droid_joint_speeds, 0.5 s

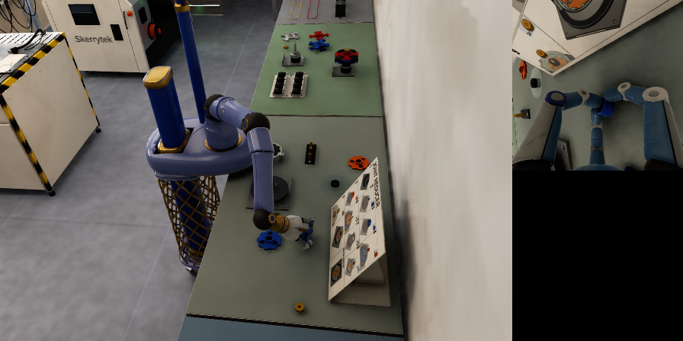R joints 47 69 -29 70 74 79 42, 460 -406 18, 55 43 -72, -57 -44 -70, 11, tips 0 -3 131, 18 9 132, -17 8 132. Torso joints 585. Base. Camera 550 -1479 1249, -18 74 -65, 98 16 -9

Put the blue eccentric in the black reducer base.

[0.03, 0.00, 0.03, 0.02, 0.04, 0.01, -0.02, 1.00, 0.000, 0.000, 0.000, 0.002, 0.001, 0.001, -0.004, 0.002, 0.001, 0.000, 0.000, 0.000, 0.000]
